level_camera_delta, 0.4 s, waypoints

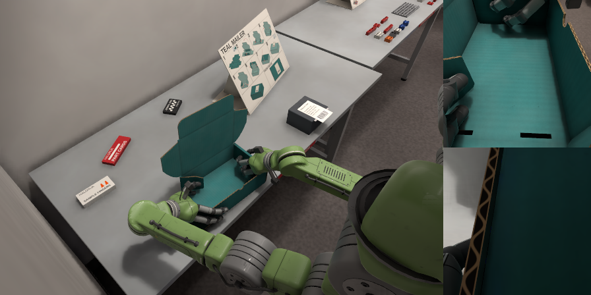R 60 861 733, -50 65 57, -74 3 -68, 4, tips 18 -12 146, 18 9 142, -18 6 143, -18 -14 146. L -67 850 562, 59 57 58, 69 2 -72, 113, tips 18 69 146, 18 -60 150, -18 -62 148, -18 66 147. Base. Camera 893, -2 73 68, 100 2 0

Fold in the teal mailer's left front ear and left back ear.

R497507495503497506496t500516492i500492495m500485491r500527488 L511503517497497500485t500492503i500499499m500505501r500492502 B500500500
